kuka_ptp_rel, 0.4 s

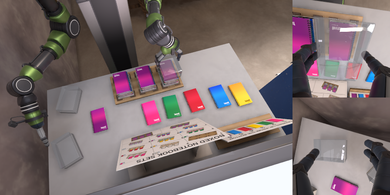R joints 32 -12 112 34 -55 111, 468 -421 160, 30 -29 -91, -91 -37 -19, 102, tips 0 -60 146, 12 59 147, -12 59 146. L joints -14 -30 128 -40 -105 -84, 264 244 145, 0 -1 -100, -1 100 -1, 94, tips 0 55 146, 12 -56 147, -12 -56 147. Torso joints 760. Base. Camera 755 26 881, -40 6 -91, 27 96 -6

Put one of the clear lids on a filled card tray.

R: GRIP(102.2)
L: PTP_REL {A1 0.28, A2 0.01, A3 -0.03, A4 0.18, A5 0.43, A6 -0.32}
L: GRIP(79.3)
